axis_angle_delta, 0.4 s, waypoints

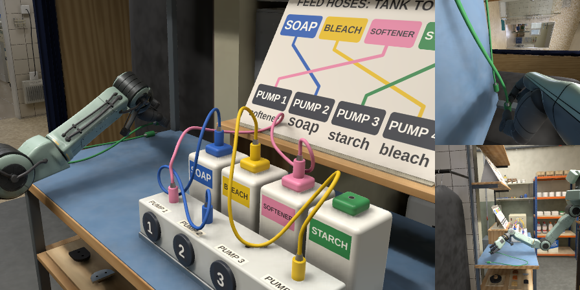R 311 733 65, 37 71 -59, -86 50 7, 4, tips 21 38 129, 25 70 131, 8 54 75, -14 51 67. Base. Camera 904 -453 443, -31 89 -32, 94 33 0

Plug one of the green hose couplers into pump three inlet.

position: 2.9 -7.6 5.8; rotation: 0.05 0.62 -0.78 11.4; gripper: 0.0; thumb: 0.3 1.6 -0.8; index: 0.2 -1.4 -0.8; middle: 0.0 -0.1 0.1; ring: 0.0 0.0 0.0
base: 0.0 0.0 0.0
